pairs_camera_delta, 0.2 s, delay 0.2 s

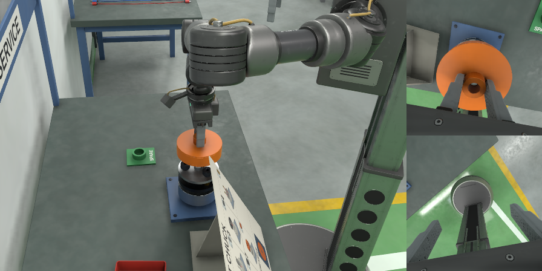R 217 -383 1404, -3 79 61, 29 -58 76, 110. L -10 5 1199, -3 79 61, -14 -61 78, 33. Base. Camera 957, 3 -79 -61

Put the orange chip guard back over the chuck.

R: position x=-1 y=-1 z=+1 rotation rx=+0.0 ry=+0.0 rz=+0.0 | L: position x=-3 y=+40 z=+27 rotation rx=-0.2 ry=-0.2 rz=+0.2 grip=-33
